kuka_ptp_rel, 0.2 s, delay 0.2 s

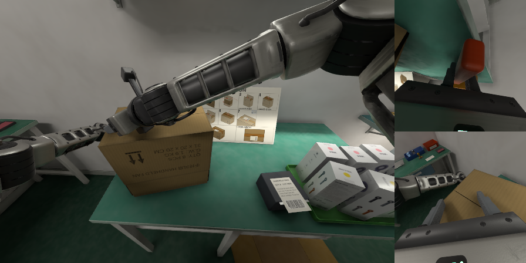R joints 116 -1 -113 98 -135 26 84, 437 218 303, 44 74 -51, 86 -51 0, 76. L joints 70 38 -102 40 -38 37 110, 637 312 21, 49 -43 -76, 66 75 0, 22. Torso joints 425. Base. Head 0 40. Camera 124 -1 528, 77 0 -64, 0 -100 0

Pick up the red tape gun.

R: PTP_REL {A1 0.16, A2 -0.07, A3 0.00, A4 -0.03, A5 0.19, A6 -0.03, A7 -0.04}
L: PTP_REL {A1 7.06, A2 -1.96, A3 -5.51, A4 -0.41, A5 -2.82, A6 2.32, A7 0.12}
L: GRIP(0.4)
